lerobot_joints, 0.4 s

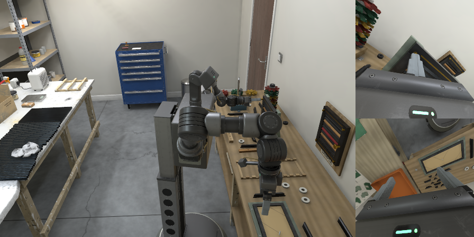R joints -5 140 7 97 -80 49 107, 378 -537 1279, 0 0 -100, 0 100 0, 110. L joints 52 101 -113 104 62 -11 -66, 424 700 1069, 97 22 0, 19 -85 50, 0. Torso joints 768. Base. Camera 266 -1260 2001, -21 84 -49, 98 22 -5
{"right_j1.pos": -5.4, "right_j2.pos": 139.8, "right_j3.pos": 6.9, "right_j4.pos": 97.1, "right_j5.pos": -80.5, "right_j6.pos": 48.8, "right_j7.pos": 107.1, "right_grip.pos": 100, "left_j1.pos": 51.7, "left_j2.pos": 100.7, "left_j3.pos": -112.5, "left_j4.pos": 104.2, "left_j5.pos": 61.7, "left_j6.pos": -11.4, "left_j7.pos": -66.0, "left_grip.pos": 0, "t1.pos": 767.8, "forward.pos": 0.0, "left.pos": 0.0, "turn_left.pos": 0.0}

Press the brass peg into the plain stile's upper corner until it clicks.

{"right_j1.pos": -5.8, "right_j2.pos": 139.9, "right_j3.pos": 7.1, "right_j4.pos": 96.8, "right_j5.pos": -80.4, "right_j6.pos": 48.9, "right_j7.pos": 107.2, "right_grip.pos": 100, "left_j1.pos": 52.2, "left_j2.pos": 99.6, "left_j3.pos": -111.0, "left_j4.pos": 102.5, "left_j5.pos": 59.6, "left_j6.pos": -11.8, "left_j7.pos": -65.0, "left_grip.pos": 0, "t1.pos": 767.8, "forward.pos": 0.0, "left.pos": 0.0, "turn_left.pos": 0.0}
